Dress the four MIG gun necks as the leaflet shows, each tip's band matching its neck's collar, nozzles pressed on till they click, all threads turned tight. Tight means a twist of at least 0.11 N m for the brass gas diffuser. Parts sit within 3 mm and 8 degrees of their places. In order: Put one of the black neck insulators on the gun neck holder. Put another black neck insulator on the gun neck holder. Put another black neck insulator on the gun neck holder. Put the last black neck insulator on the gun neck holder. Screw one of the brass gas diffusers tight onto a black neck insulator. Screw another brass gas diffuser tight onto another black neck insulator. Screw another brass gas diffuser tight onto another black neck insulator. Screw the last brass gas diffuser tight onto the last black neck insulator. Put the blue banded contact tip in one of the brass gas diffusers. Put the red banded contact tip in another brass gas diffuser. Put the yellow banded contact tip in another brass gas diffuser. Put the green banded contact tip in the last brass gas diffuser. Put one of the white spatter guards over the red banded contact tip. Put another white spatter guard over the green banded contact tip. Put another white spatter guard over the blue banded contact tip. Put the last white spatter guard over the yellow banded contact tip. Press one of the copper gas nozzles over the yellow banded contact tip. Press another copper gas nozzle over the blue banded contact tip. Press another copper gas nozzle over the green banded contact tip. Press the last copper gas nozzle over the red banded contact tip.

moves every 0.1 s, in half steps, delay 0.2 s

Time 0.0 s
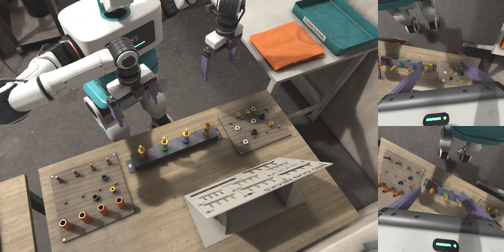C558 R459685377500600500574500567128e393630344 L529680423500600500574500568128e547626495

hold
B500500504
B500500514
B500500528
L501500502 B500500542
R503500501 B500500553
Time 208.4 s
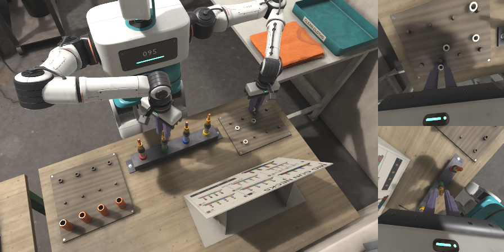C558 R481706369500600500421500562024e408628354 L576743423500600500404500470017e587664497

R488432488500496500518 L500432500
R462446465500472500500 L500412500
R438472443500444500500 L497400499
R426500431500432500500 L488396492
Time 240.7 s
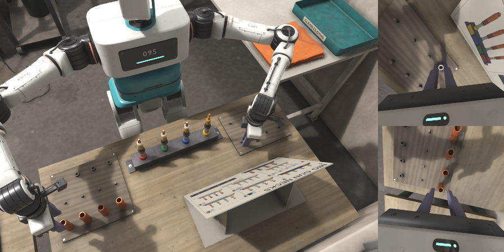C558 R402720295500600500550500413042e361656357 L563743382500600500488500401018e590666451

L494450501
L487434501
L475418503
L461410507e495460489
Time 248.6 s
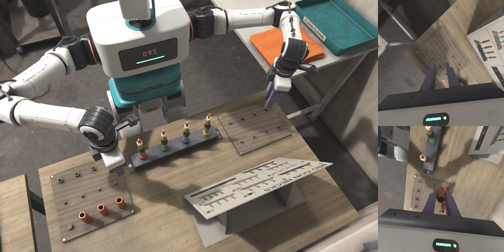C558 R450694332499600500550500414026e380641352 L580704405499600500488500401030e592659476

R582478563
R585478564
R585480564
R583480565e580472516
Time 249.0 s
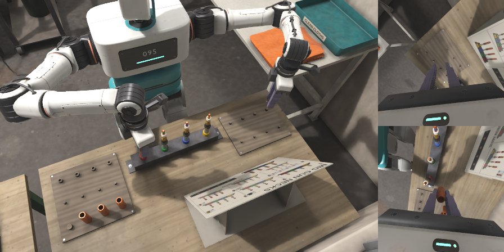C558 R469690346499600500550500414026e395636350 L581704405500600500488500401030e592659476

R582480563e578470521
R582480563
R583478565
R583480565
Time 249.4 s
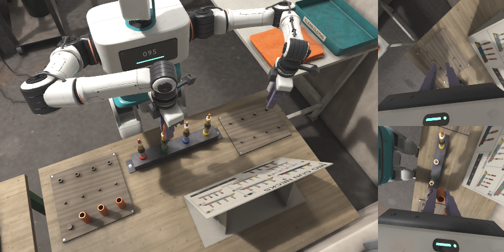C558 R487686360499600500550501414026e414630353 L581704405500600500488500401030e592659476

R583482565
R582484563
R578492559
R569506554
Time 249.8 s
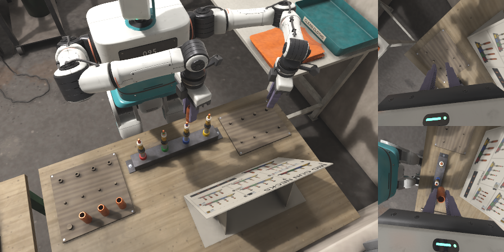C558 R505681374499600500550501414026e433627361 L581704405500600500488500401030e592659476

R551520538
R531528523
R514528511
R503520503
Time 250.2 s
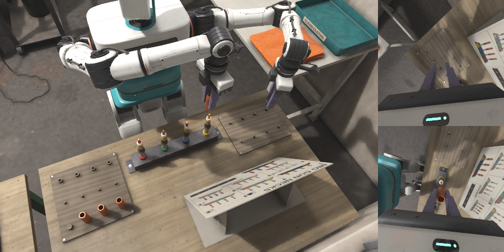C558 R520682386499600500550501414026e448627371 L581704405500600500488500401030e592659476

R500512500
hold
R500502500
hold
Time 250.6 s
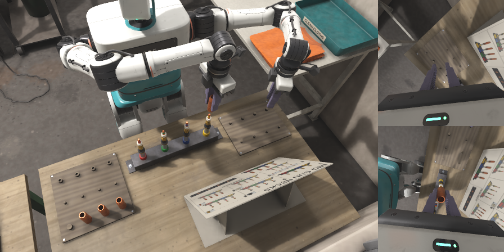C558 R522687387500600500550500414026e450629371 L581704405500600500488500401030e592659476

hold
hold
hold
R499510498
R497520499
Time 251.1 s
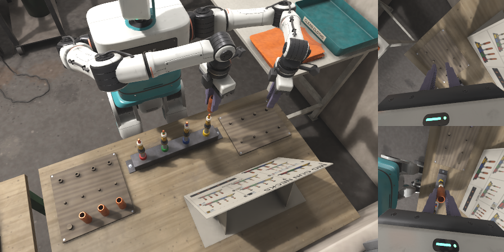C558 R522687387500600500550500414026e450630371 L581704405500600500488500401030e592659476

R497526499
R497526499
R500522500
R500518500
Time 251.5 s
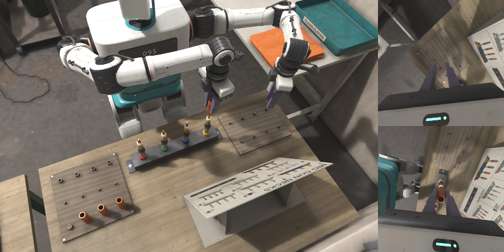C558 R522692387500600500550500414026e449631369 L581704405500600500488500401030e592659476

R500518500
R500522500
R500526500
R500530500
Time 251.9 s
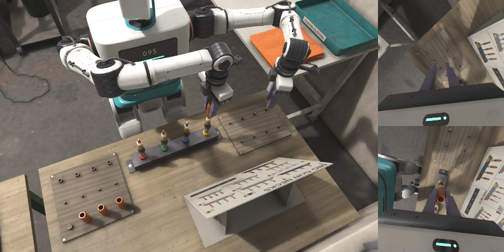C558 R522696387500600500550500414026e449633368 L581704405500600500488500401030e592659476

R500528500
R500522500
R500514500
R500510500
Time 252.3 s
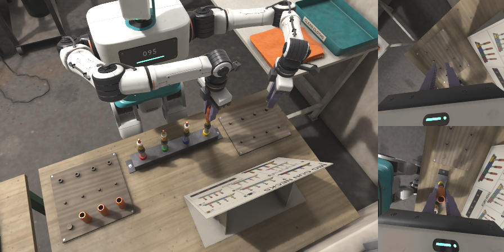C558 R522703387500600500550500414026e449636367 L581704405500600500488500401030e592659476

hold
hold
hold
R500506500
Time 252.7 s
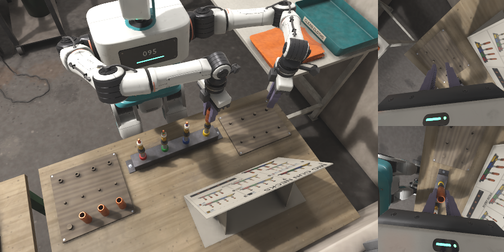C558 R522705387500600500550500414026e450637366 L581704405500600500488500401030e592659476

R500514500500502500500
R500520500500508500500
R500520500500520500500
R500522500500550500500e500494504
R501528502500578500500
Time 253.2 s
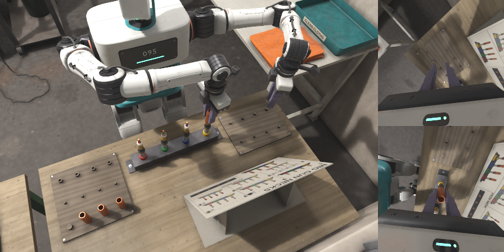C558 R522707387500600500548500412026e450638366 L581704405500600500488500401030e592659476

R501518502500596500500
R501508502499604498500
R502506499499606498500
R502502499500604500500
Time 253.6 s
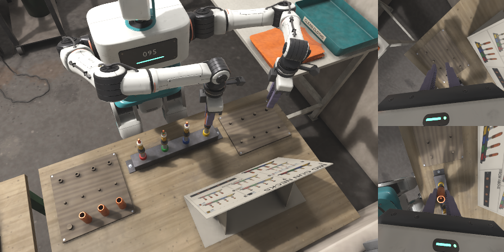C558 R522710387499600500498500400026e450636367 L581704405500600500488500401030e592659476

R500500500500594500500
R500500500500576500500
R500500500500544500500
hold
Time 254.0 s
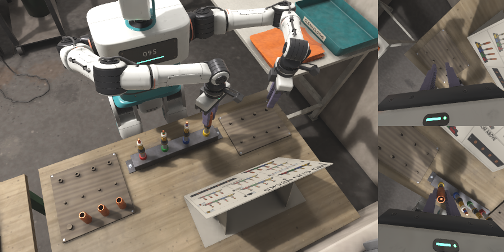C558 R522711387500600500430500429026e450632369 L581704405500600500488500401030e592659476

hold
hold
R500512500
R500524500
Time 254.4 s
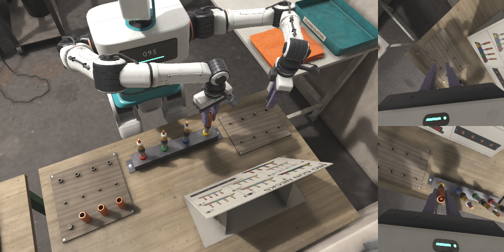C558 R522711387500600500417500444026e450631370 L581704405500600500488500401030e592659476

R500534500
R500538500
R500532500
R500530500
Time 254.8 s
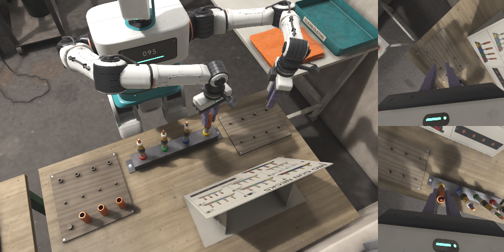C558 R522714387500600500417500444026e450632370 L581704406500600500488500401030e591659476

hold
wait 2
R499516498
R499504498
R500498500
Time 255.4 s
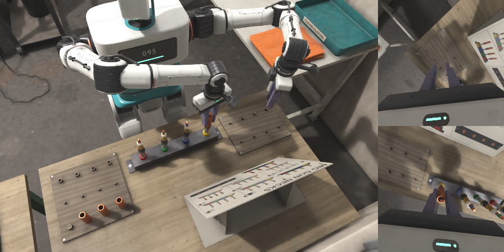C558 R522714387501600500417500444026e450632370 L581704406500600500488500401030e592659476

R500496500
hold
hold
R500496500500500500515
hold
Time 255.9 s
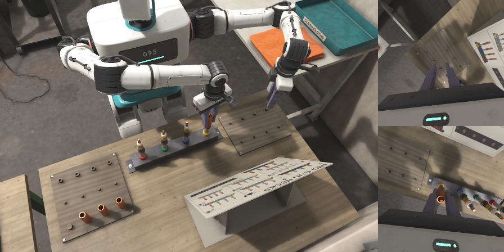C558 R522714387500600500417500444026e450632370 L581704405500600500488500401030e592659476

hold
hold
R500498500
R500486500
R498466501
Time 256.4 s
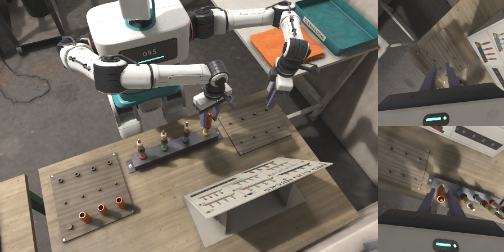C558 R522713387500600500417500444041e450632370 L581704405500600500488500401030e592659476

R500442500
R496426495
R480420485
R461424467500498500500
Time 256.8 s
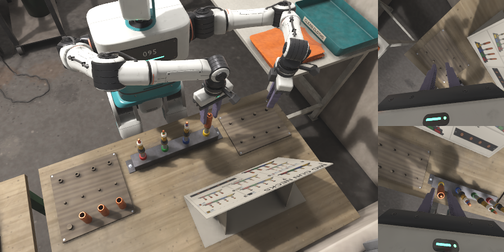C558 R522706387500600500417500444041e449629371 L581704405500600500488500401030e592659476

R440454451500486500500e438474471
R425488438501474502500e424490456
R418510432501470502500
R417518430501468502500
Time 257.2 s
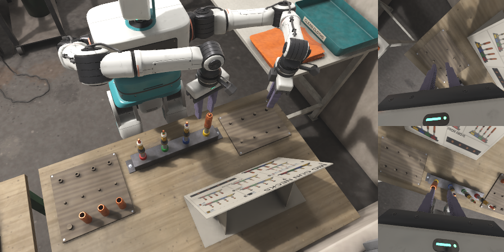C558 R514691381501600500420500440041e439622368 L581704405500600500488500401030e592659476

R418518432500468500500
R416518433500468500500
R416518433499470503500
R418518432499470503500
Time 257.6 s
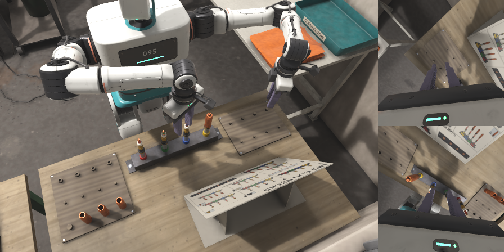C558 R496694366501600500436501423041e420625358 L581704405500600500488500401030e592659476

R418518432499468503500
R416518433501468502500e421524490
R418518432500468500500
R418516432498468501500
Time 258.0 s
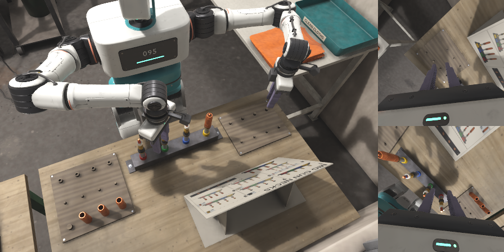C558 R477698351500600500456500410041e402631352 L581704405500600500488500401030e592659476

R418516432499468503500
R418516432501468502500
R418518432500468500500
R418518432498468501500e444520513
